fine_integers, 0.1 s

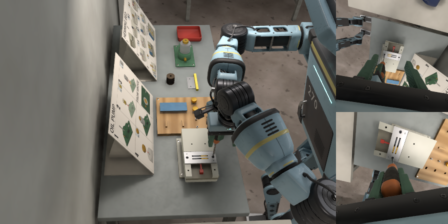R 432 32 219, 0 -1 -100, 50 -87 1, 29. L 452 164 347, 0 -9 -100, 100 0 0, 60. Base. Camera 667 791 1193, -5 -66 -75, -100 5 3
43208,3179,21940,30290,8046,-17,2879,45214,16409,34673,21683,21787,-1049,6025,0,0,0

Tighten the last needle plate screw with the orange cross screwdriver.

43435,2891,21541,31354,351,-23,0,45275,16415,34626,21688,21796,-1060,6025,-1,-10,-1
